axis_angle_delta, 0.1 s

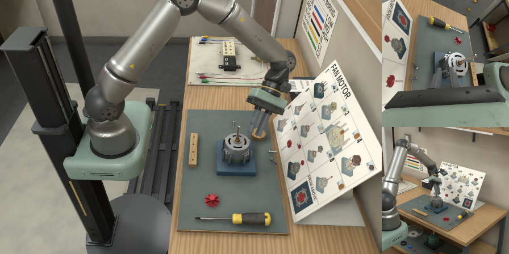R 495 -17 115, -35 -61 -71, -89 -2 46, 18. Base. Camera 342 -717 802, -5 72 -69, 100 5 -2

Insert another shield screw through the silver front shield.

position: 0.6 -0.2 -0.5; rotation: 0.36 0.41 0.84 22.6
base: 0.0 0.0 0.0
